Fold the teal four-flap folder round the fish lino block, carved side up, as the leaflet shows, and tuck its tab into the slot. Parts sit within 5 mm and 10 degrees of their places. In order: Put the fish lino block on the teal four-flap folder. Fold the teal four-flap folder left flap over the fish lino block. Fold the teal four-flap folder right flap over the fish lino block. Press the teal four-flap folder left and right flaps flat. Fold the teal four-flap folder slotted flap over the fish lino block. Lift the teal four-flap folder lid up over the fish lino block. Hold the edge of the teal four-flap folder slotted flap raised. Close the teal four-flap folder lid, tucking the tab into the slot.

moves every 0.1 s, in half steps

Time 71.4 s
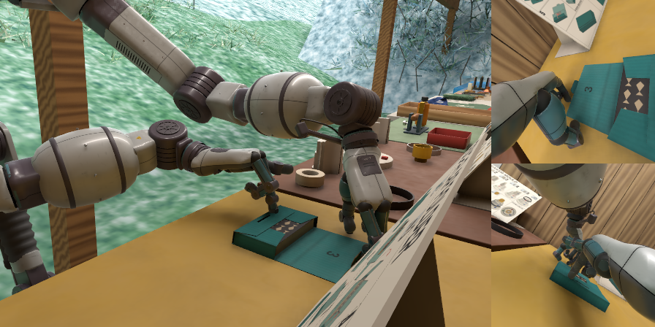C517 R515576431556576469566435462000t582607604i526561653m509554593e366563401 L555582412508599509482492598030t524477635i524406637m508446593e473532514

Rt451443491i500496499 L509498495
Rt452445493i502490496 L510502492
Rt451443492i501494498 L509506495
Rt452445493 L500508500i499499501
Rt451443492 L492506507i499498501
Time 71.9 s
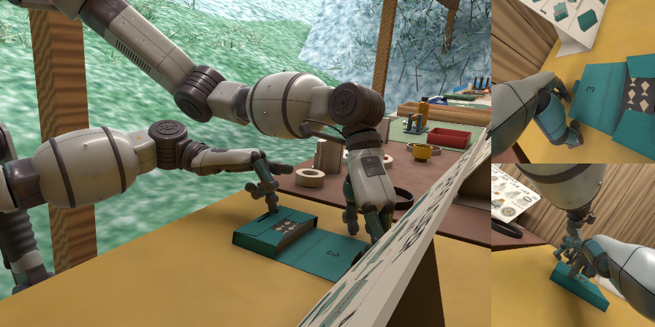C517 R515576431556576469566435462000t582607604i526561654m509554593e366563401 L556582411507599509483492598029t524477635i525409636m508446593e474532513

Rt451443492 L488498508
Rt450443492i501493497 L494490506
Rt452445493 L497476503
Rt454446491 L495464504i500501499
Rt459448487i502489496 L494466502
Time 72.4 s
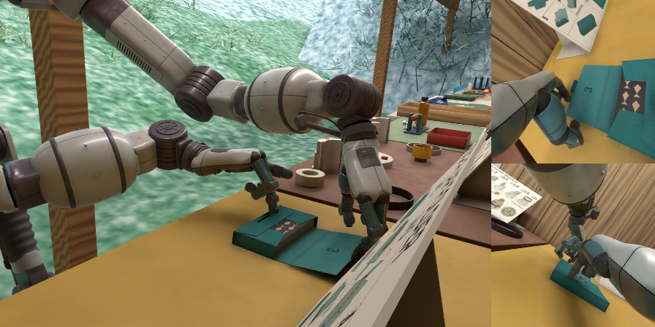C517 R515576431556576469566436462000t575604611i526561653m509554593e366563401 L554578412508599509483492598031t524477635i524406637m508446593e474532516

Rt461449486i499495498 L496482501
Rt460447484i501489496 L500498500i500502499
R501514497t461448487i500488496
Rt457447492
Rt455446493i499492497 L500496500
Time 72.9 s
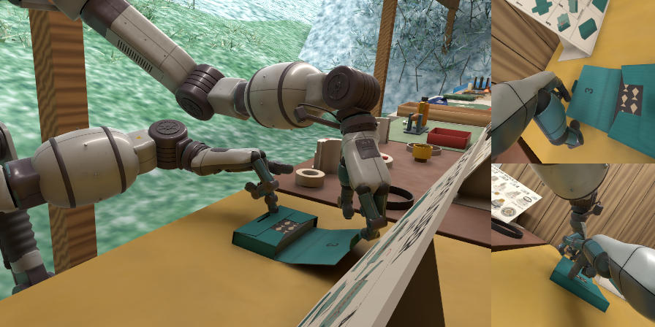C517 R515576431556576469566436462000t582607603i526560654m509554593e366563401 L553575413508599509483492598030t524477635i524406636m508446593e474531517

Rt453444492i500489496 L493474505i500502500
Rt453444492 L484450510500502500500
Rt454446494i501489496 L473440520i500502500
Rt454445493 L463444528
Rt454445494 L457456534501506504500
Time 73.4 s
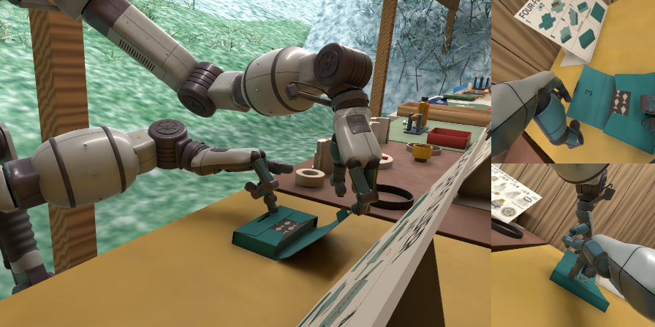C517 R515576431556576469566436462000t582607603i526560654m509554593e366563401 L548564416508599509483492598030t524477635i524407636m508446593e474530523

Rt452443492 L454466538500510506500
Rt452444492 L451480541499514509500
Rt453445493i502490496 L450492543500518511500
Rt453445493 L455506541500520513500
Rt453444492 L463512532502518512500i500500501
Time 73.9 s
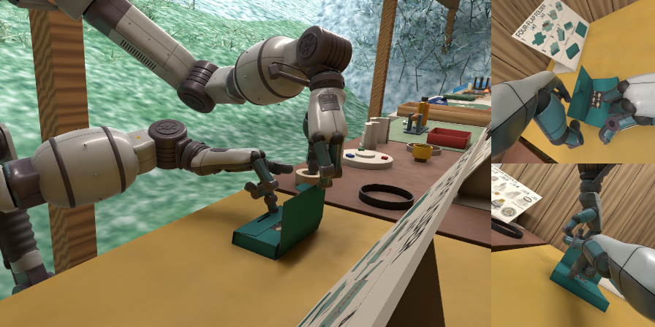C517 R515576431556576469566436462000t582607603i526560654m509554593e366563401 L535558426504600508496492600029t524477635i524408636m508446593e472529536

Rt451443492 L480510520501512508500
Rt451443492i501491496 L494506506
Rt453445493 Li500499500
Rt453445492i501492497
Rt453445493i501494498
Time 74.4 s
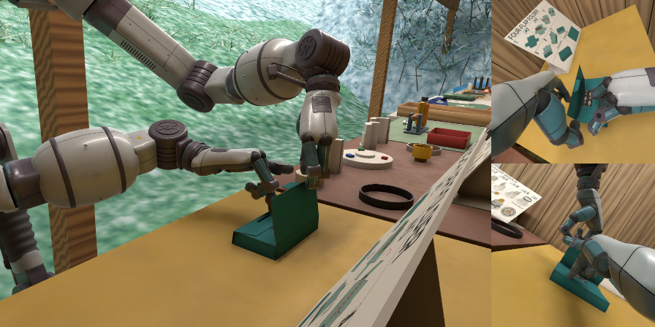C517 R515576431556576469566435462000t582607603i526560653m509554593e366563401 L532560429501600508502492600030t524477635i524407637m508446593e471529538

R499516498t452445493
R499514498t451443492i501493497 L497508503
Rt452445493 L492518507500498500500
R499512498t452445493i501493497 L483524512
R496510501t452444492i503489496 L478520516
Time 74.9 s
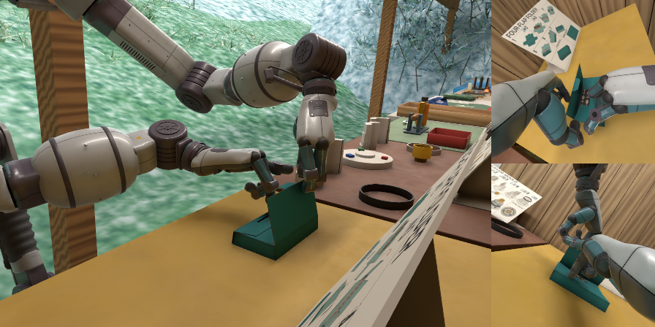C517 R515576431556576469566436462000t581607603i526561653m509554593e366563401 L530562430501600508501492600030t524477635i524407637m508446593e470530540

R494510502t452445493i500495498 L477518519
R494510502t447440489i502489496 L479520518
R495510504t442432482i500494498 L478526516
R496510501t445434484i503488496 L480530516t502501500
Rt447435480i502488496 L481532513t503502500
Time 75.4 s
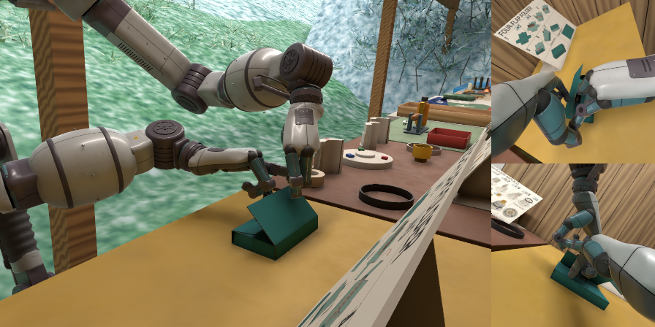C517 R513576432557576469566435463000t576604610i526563655m509554593e365564401 L525567434501600508501492600029t521475634i524406636m508446593e466532546

R501510497t450437478i501487495 L485528512t504502500
Rt451438477i500487494 L488524508t504502501
Rt456442480
Rt460447484i500487495 Lt499500500i500501499
Rt459447485i500486495
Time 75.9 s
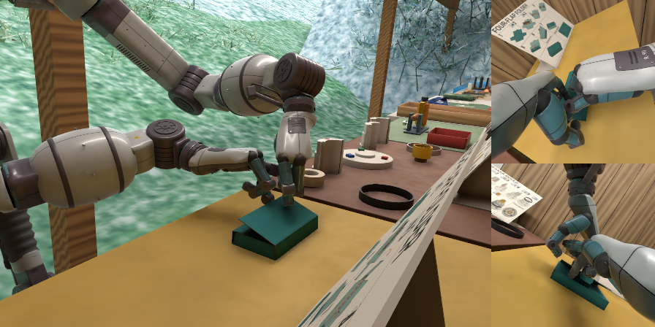C517 R513576432556576469566435462000t576604611i525563654m509554593e365564401 L523571436501600508501492600031t525477635i524406636m508446593e463533548

Rt460447485i501485494
Rt462449486 L500502500
Rt462450487
Rt462449488i500487495 Li500500501
Rt458448493i499489495 L500500500
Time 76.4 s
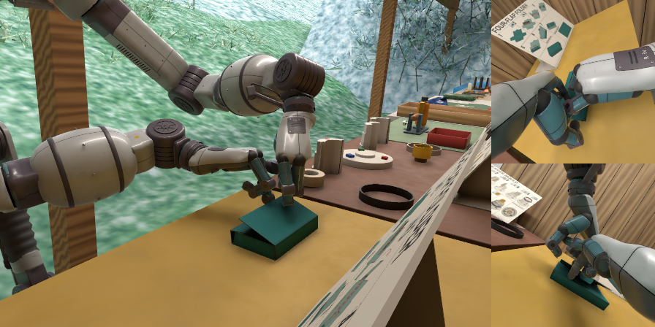C517 R513576432556576469566436462000t581607604i526560653m509554593e365564401 L523571436501600508501492600030t524477635i524407636m508446593e463533548

Rt452441489
Rt447433483
Rt451439488i498492497
Rt456445492i498493497
Rt458447491i498492497
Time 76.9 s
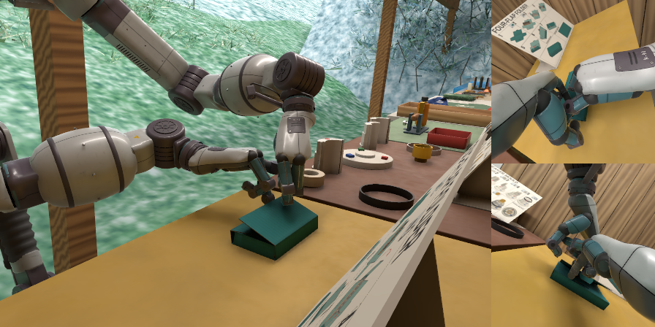C517 R513576432556577469566436462000t581607604i525562654m509554593e365564401 L522571436501600508501492600030t524477635i524407636m508446593e463533548

R499510498t456446493i500486494 L504504499
R499508498t450441489i500488495 L506508498501502502500
Rt447434484i500488495 L504510499
Rt447434484i500490496 L500510500
Rt447434483 L498510501
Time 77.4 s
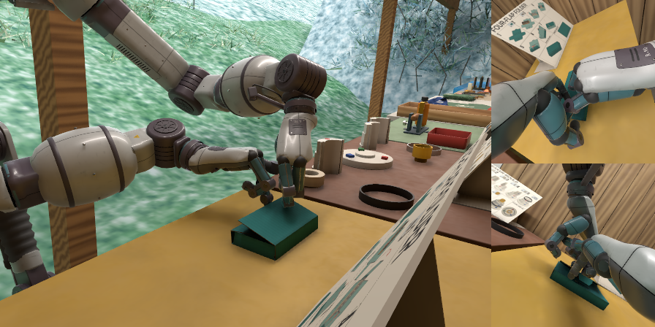C517 R513576432556577468566436462000t579606607i526560653m509554593e365564401 L523572436500600508502492600030t524477635i524407636m508446593e464533548

Rt454443487
Rt459448488i499490496 L500506500i500499500
R498510501t461449487
Rt459448487i499489495 L499506503
Rt449437483
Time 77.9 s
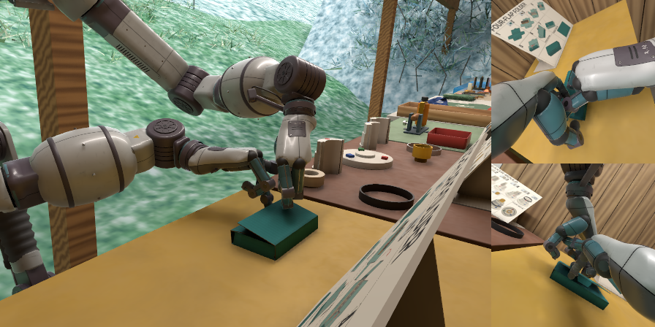C517 R513576432556577468566436461000t581607604i526560654m509554593e365564401 L523572436500600508502492600031t524477635i524406636m508446593e463534548

Rt449435484i500488495 L500508500
Rt448435483i499491496 L501508497
Rt449437482 L501506497
Rt449438482i498491496 L500506500i499500501
Rt452440482
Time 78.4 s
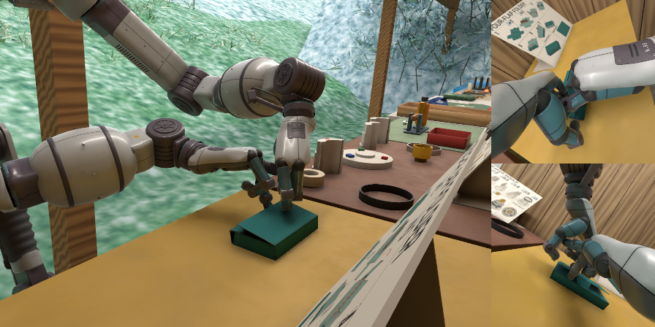C517 R513576432556577469566436462000t578605609i526559653m509554593e365564401 L522573436500600508502492600030t524477635i524407636m508446593e463534548

Rt458446486
Rt461450488i498492496 L500506500502500499500
Rt462451488
Rt462450489i499491496 Li499499501
Rt452440486i497492496
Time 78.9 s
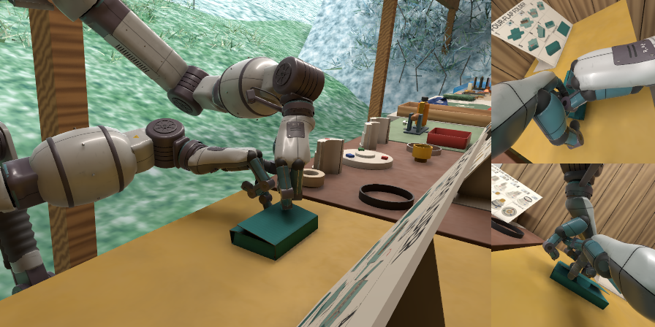C517 R513576432556577468566436461000t581607604i526559653m509554593e365564401 L522573437501600508502492600031t524477635i524406637m508446593e463534549

Rt450437485 L502506499
Rt449436484i497493497 L501506497
Rt448436484i498494497
R499510503t448436483 L501504497
R496510501t447436481 L502504499i499500500
R496510501t456443485 L502506499
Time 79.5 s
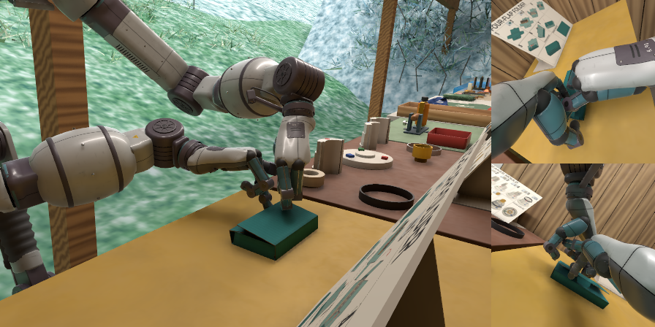C517 R512576432556577469566436462000t577604610i526560654m509554593e365564401 L522573436500600508502492600030t524477635i524407637m508446593e463534548

Rt460449488i497493497 Li500499500
Rt463451488
Rt463451488
Rt460449489i497492496
Rt452438484
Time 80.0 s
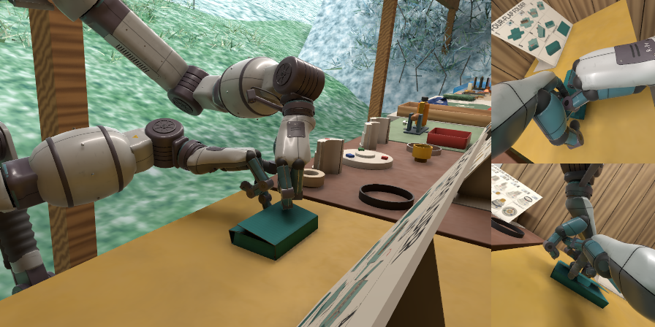C517 R512576432556577468566436461000t581607604i526560654m509554593e365564401 L522573437501600508502492600031t524477635i524406637m508446593e463534549

Rt449436483 L499508498
Rt448436483i497493496
Rt450438484i496493496
R500508500t451440483
Rt449438480 L501502497
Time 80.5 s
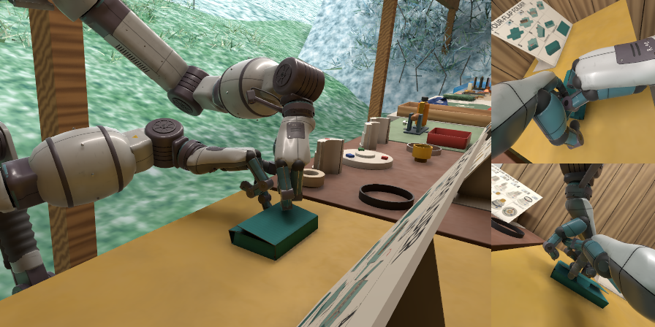C517 R512576432556577468566436461000t580606606i526560654m509554593e364564401 L522573437501600508502492600030t524477635i524407636m508446593e463534549

Rt450439483 L501500497
R498508501t451439482i497492496
Rt450439480i496493496
R496508501t450439481 L502502499
R497508503t452440483 L502504499t500499500
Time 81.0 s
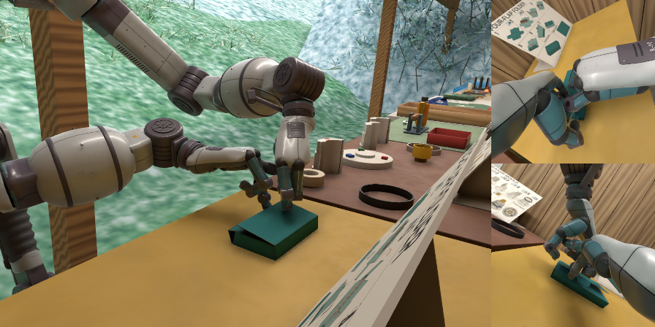C517 R512576433556577469566436461000t577605609i526560654m509554593e364564402 L522573436501600508502492600030t524477635i524407636m508446593e463534548

Rt453441482i497492497 L500504500
Rt458446485 L500504500
Rt463451488i497491496
Rt464453489 Lt500501500
Rt460447486
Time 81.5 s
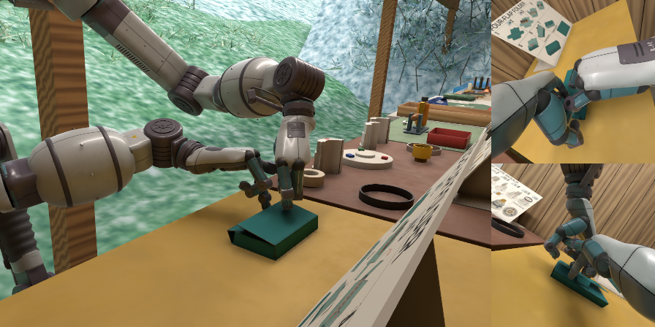C517 R512576432556577468566436461000t580607605i526560654m509554593e364564402 L523573437501600508502492600030t524477635i524406637m508446593e463534548

Rt451438484
Rt450437484
Rt449438484
Rt451439485i497492496 L501504496
R499508503t451440484 L501502497
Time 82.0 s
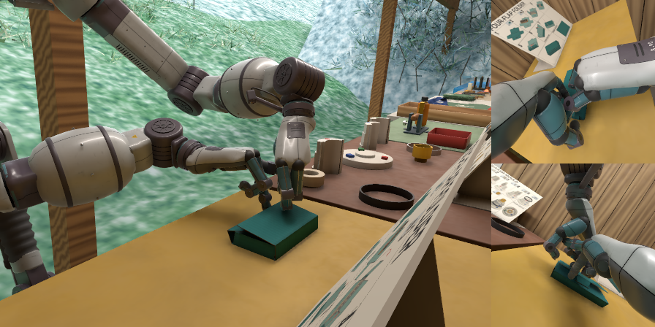C517 R512576432556577468566436461000t579606606i526560654m509554593e364564402 L522573436501600508502492600031t524477635i524406637m508446593e463534548

R497508503t452440483i497491496 Li499501499
Rt451440485i495494497
R495508504t451440485i495494497
R497506503t449438483 L499506498t500499500
Rt449438483
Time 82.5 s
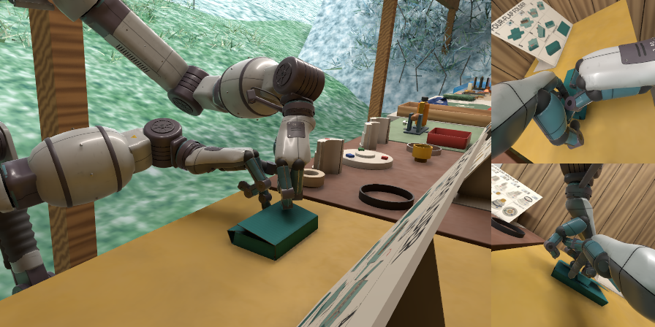C517 R511576433555577468566436461000t578606607i525563654m509554593e364564402 L522573437501600508502492600030t524477635i524407636m508446593e463534549

Rt452440484i499487495 L499506498i500500501
Rt453441483
Rt458445485i500486494 Li499499501
Rt461449487i497491496
Rt465452488 Lt500501500
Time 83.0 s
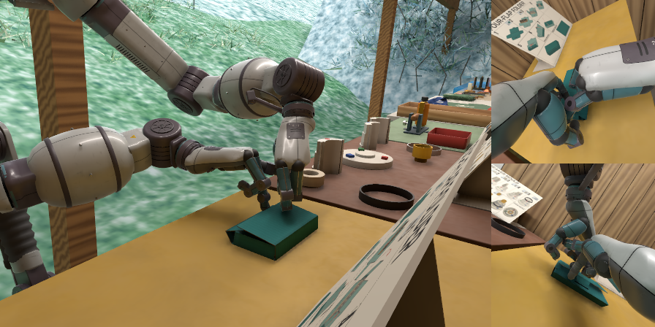C517 R511576433556577468566436462000t578606607i526559653m509554593e364564402 L522573436501600508502492600029t524477635i524407636m508446593e463534548

Rt462450489
Rt452438484
Rt450437484
R499500503t449437484i499489495 L497510497
R494492506498502501500t451439485i497491496 L494508500
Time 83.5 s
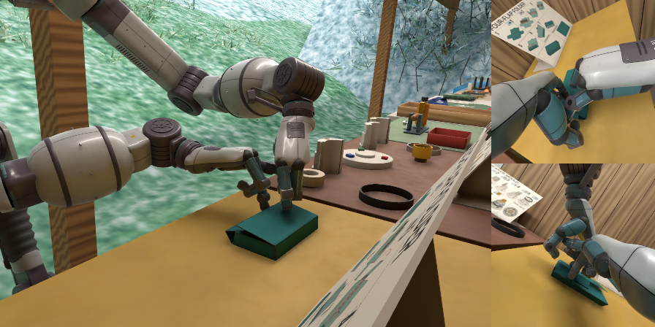C517 R511576433555577468567436461000t578606608i526559653m509554593e363565402 L522574437500600508502492600031t524477635i524407637m508446593e463534549

R489490510500504500500t452440484 L492506503
R486494515500502500500t453440483i498492497
R488500515t451440485i496494498e496502501 Lt500499500
R494504513t451440485i494502500e497500497
Rt449438484i494502499
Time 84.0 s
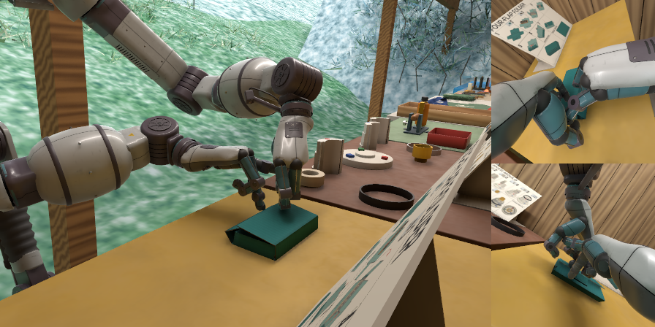C517 R508576435554577467566437459000t580606606i525563654m509554593e363565403 L522573437501600508502492600030t524477635i524407636m508446593e462534550

R503502503t449438483i494499499
R504500501t452440484i494499499
R506500498t454440483
R505498496t460447486i495498499
R505498496t464450488i495497498
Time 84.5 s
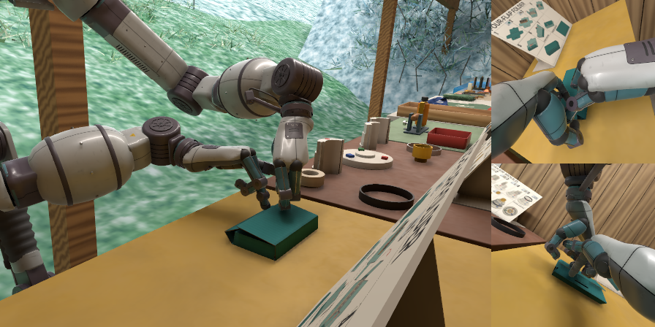C517 R510576434555577467566436460000t575605610i524569656m509554593e363565403 L521574437500600508502492600029t524477634i524407636m508446593e462534549

Rt465453490i495496498
R502500499t459446486i495495498 Lt500501500
Rt453438485i495495498
Rt452438486i495494498
Rt449437485i496493497
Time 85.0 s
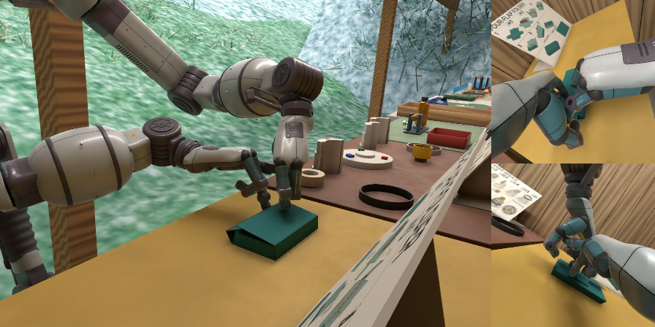C517 R510577433554577467566437460000t580607605i524569656m509554593e363565403 L522573437500600508502492600031t523477634i524406637m508446593e462534550

R501498504t451438486i496492497 Lt501500500
R503502503t451439486
R503506501t450438483i496491496
R503508503t449437484i496490496
R504510501t451439485i497489495
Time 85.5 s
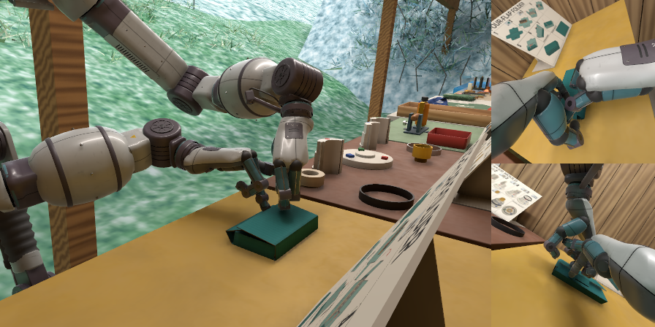C517 R510577434555577467566436460000t577605609i525565655m509554593e363565403 L521574437500600508502492600030t524477634i524407637m508446593e462534549

R506510498t453440483i497488495
R508508497t461449488i497488495
R508508497t462450488i497488495 Li500500499
R508508497t463452491i498488495
Rt453441487
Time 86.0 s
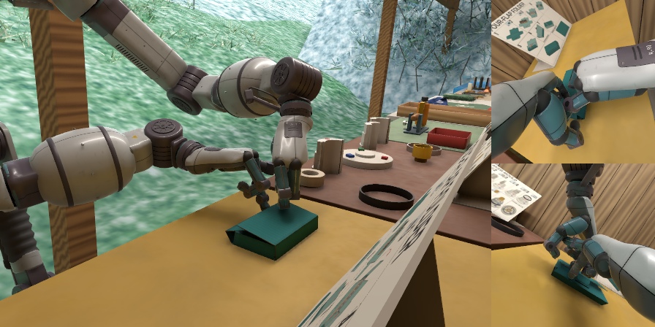C517 R511577433555577467566436460000t581607604i525561654m509554593e364564403 L521573437501600508502492600031t524477634i524407636m508446593e462534550

Rt450437485
Rt451439487 Lt500499500
R504510501t451439487 Li500500501
Rt450439486i498489496
R501500502t448438485
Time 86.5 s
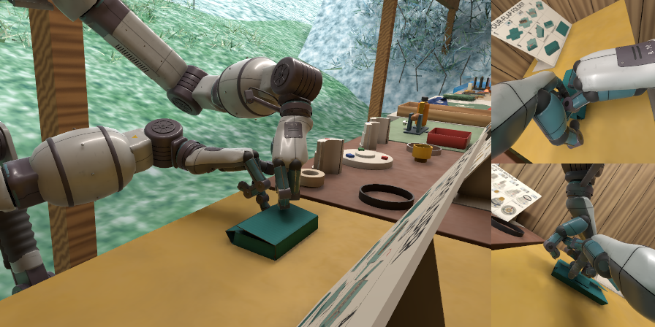C517 R511577433555577467566436460000t580607605i525561654m509554593e364564403 L521573437501600508502492600030t524477634i524407636m508446593e462534550

R496486506t450439486 L503504497
R490484508t451440485i499488494 L503504497
R487488511t452441484i500488495
R486496515t450439483i495497498
R492502513t450438483i493504501 Li499499501
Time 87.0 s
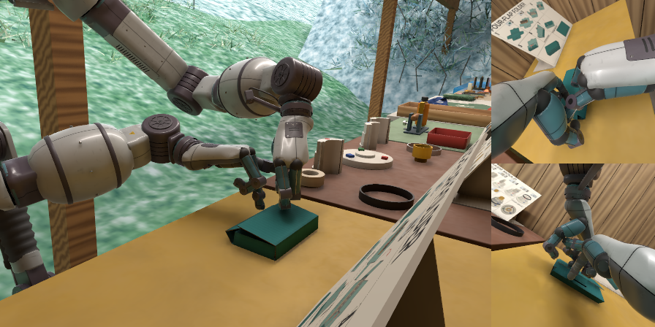C517 R509575434554578467566437459000t578606608i526560653m509554593e363565404 L522573437501600508501492600030t525477634i524407636m508446593e462534550

R499504509t452440484i494504501 Lt499500501
R503504501t452440481i494503500
R505500496t452440480i495499499
R506498494t458444482
R507498495t462449486i495496498 Lt500500499
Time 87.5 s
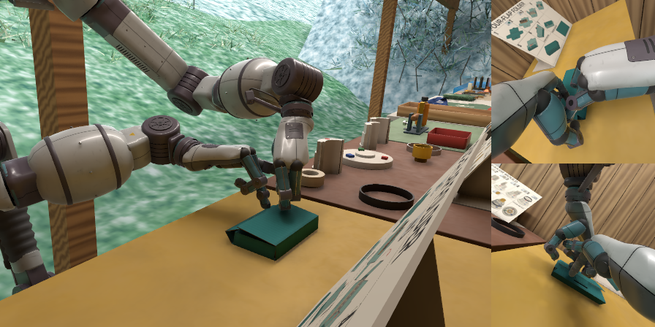C517 R510576434555577467566436460000t575604611i524569656m509554593e363565404 L522574437501600508502492600030t524477635i524407637m508446593e462534549

R505500496t465452489
R504500499t462450488 Li499498500
Rt457441482
Rt453439485
Rt452438486i495495498
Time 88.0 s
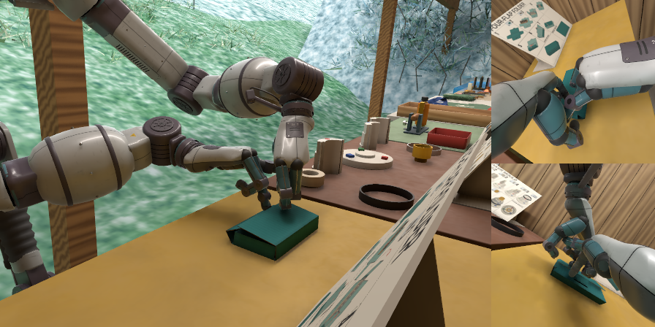C517 R510576433554577467566437460000t580607605i524568655m509554593e363565404 L522573437500600508502492600030t523477634i524406637m508446593e463534549

Rt449437485i495494498
R502496506t449437485i496494497
R501500504t451439486i495495498 Li499500500
R503508501t453440484i495497498 Lt501501501
R504512499t452439480i495497499
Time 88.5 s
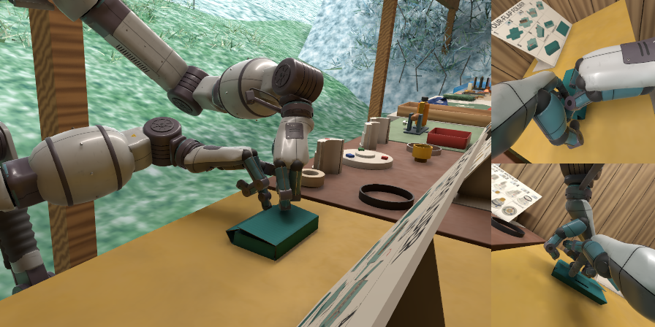C517 R510577434555577467566436460000t575604611i524568656m509554593e363565404 L522574437500600508502492600030t524477635i524406636m508446593e462534549

R504510499t462448486i495496498
R505508496t465452489
R505506496t464452491i495493497 Lt500499499i500501500
R505504496t454441487i496492497 Li500501500
R505506496t452438486i496491497
